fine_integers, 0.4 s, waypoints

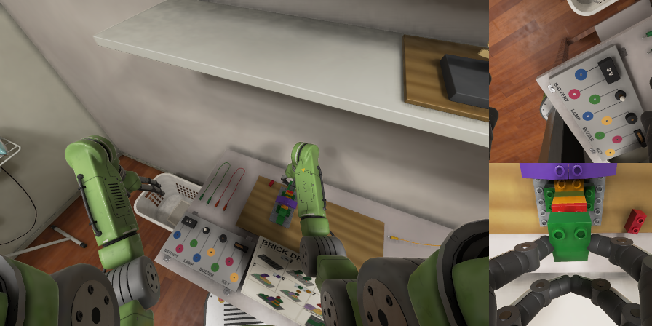R 541 -248 132, 16 -8 -98, 45 90 0, 24, tips 18 -20 146, 18 21 146, -18 5 141, -18 -5 141. L 410 338 283, 0 0 -100, 54 -84 0, 126, tips 18 74 147, 18 -74 147, -18 -74 147, -18 74 147. Base. Camera 106 -3 900, 58 -3 -81, -5 -100 0
54148,-24826,13208,6779,28819,-641,2449,1800,-1996,14569,1842,2053,14604,-1842,462,14060,-1842,-499,14072,41026,33772,28258,30141,8767,-12,12610,1842,7400,14658,1842,-7406,14654,-1842,-7406,14654,-1842,7408,14654,0,0,0

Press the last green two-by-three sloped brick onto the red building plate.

54092,-24852,12226,6775,28815,-637,972,1813,1237,12904,1842,-2364,12002,-1842,-2199,12308,-1842,2178,12320,41007,33759,28272,30144,8769,-15,12610,1842,7401,14657,1842,-7408,14653,-1842,-7408,14653,-1842,7409,14653,-1,-1,0
